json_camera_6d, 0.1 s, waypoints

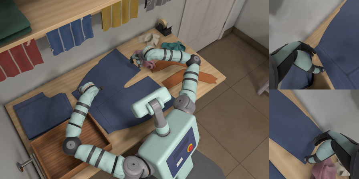R 5 -167 1517, -2 56 83, -72 -58 37, 48, tips 13 9 105, 18 70 106, 3 70 105. L -295 40 1359, -2 56 83, 70 59 -39, 48, tips 13 -9 105, 18 -70 106, 4 -70 105. Base. Camera 2052, 2 -56 -83
{"right": {"position": [0.005, -0.167, 1.517], "rotation": [-0.691, 0.592, -0.415, -0.723, -0.582, 0.373], "gripper": 0.048, "thumb": [0.013, 0.009, 0.105], "index": [0.018, 0.070, 0.106], "middle": [0.003, 0.070, 0.105]}, "left": {"position": [-0.295, 0.040, 1.359], "rotation": [0.713, -0.573, 0.405, 0.701, 0.595, -0.393], "gripper": 0.048, "thumb": [0.013, -0.009, 0.105], "index": [0.018, -0.070, 0.106], "middle": [0.004, -0.070, 0.105]}, "base": [0.000, 0.000, 0.000]}

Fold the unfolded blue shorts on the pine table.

{"right": {"position": [-0.004, -0.174, 1.522], "rotation": [-0.690, 0.594, -0.413, -0.724, -0.576, 0.380], "gripper": 0.049, "thumb": [0.013, 0.009, 0.105], "index": [0.018, 0.070, 0.106], "middle": [0.003, 0.070, 0.105]}, "left": {"position": [-0.299, 0.038, 1.362], "rotation": [0.706, -0.580, 0.405, 0.708, 0.593, -0.384], "gripper": 0.040, "thumb": [0.013, -0.013, 0.105], "index": [0.018, -0.066, 0.106], "middle": [0.004, -0.065, 0.105]}, "base": [0.000, 0.000, 0.000]}
